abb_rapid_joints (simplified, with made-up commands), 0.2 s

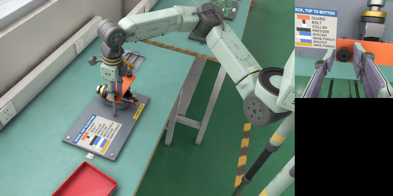R joints 36 111 -86 95 -69 92 49, 725 126 146, 0 0 -100, 19 -98 0, 36. Torso joints 613. Base. Camera 344 685 806, 28 -64 -71, -89 -46 6
MoveAbsJ [36.1,111.2,-85.6,94.9,-68.6,92.3,49.1], v10, fine, tool0;
g_MoveTo 36.0;
Set_torso [613.0];
Set_base [0.0,0.0,0.0];

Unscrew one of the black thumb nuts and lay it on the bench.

MoveAbsJ [36.1,111.0,-85.4,94.9,-68.8,92.5,79.1], v10, fine, tool0;
